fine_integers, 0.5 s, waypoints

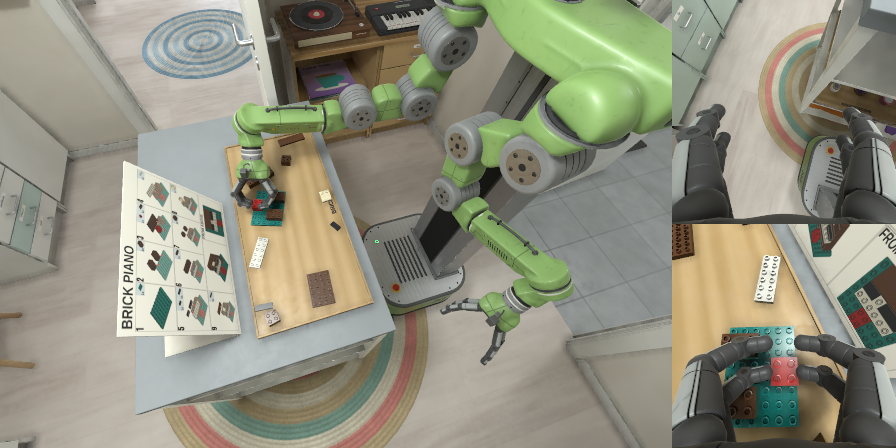R 633 -95 44, 21 60 -77, 94 -33 0, 20, tips 18 -18 131, 18 18 130, -18 21 131, -18 -21 131. L 167 421 -10, 52 16 -84, 27 -96 -2, 126, tips 18 74 147, 18 -74 147, -18 -74 147, -18 74 147. Base. Camera 547 442 835, -15 -46 -88, -96 29 1
63318,-9461,4385,-21502,-15289,-7767,2007,1842,-1815,13063,1842,1792,13037,-1842,2056,13077,-1842,-2062,13079,16683,42126,-978,-28955,-3985,-8632,12610,1842,7401,14657,1842,-7408,14653,-1842,-7408,14653,-1842,7409,14653,0,0,0

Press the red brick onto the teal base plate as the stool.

63318,-9461,3185,-21533,-15389,-7597,2009,1842,-1853,13014,1842,1822,13025,-1842,38,12026,-1842,55,12036,16814,42051,-958,-28953,-3984,-8612,12610,1842,7402,14657,1842,-7409,14653,-1842,-7409,14653,-1842,7410,14653,-26,-75,-2
